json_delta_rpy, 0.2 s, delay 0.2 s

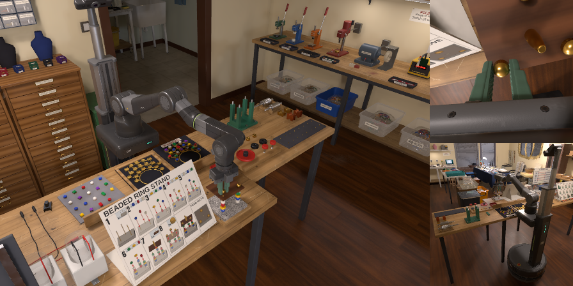R 827 31 151, 0 0 -100, 16 99 0, 19. Base. Camera 1551 -652 1065, -62 54 -56, 65 76 1

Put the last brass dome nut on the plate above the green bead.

{"arm": {"position": {"x": -0.1, "y": -0.1, "z": -4.4}, "rotation": {"roll": 0.0, "pitch": 0.1, "yaw": -7.3}, "grip": 0.12}}
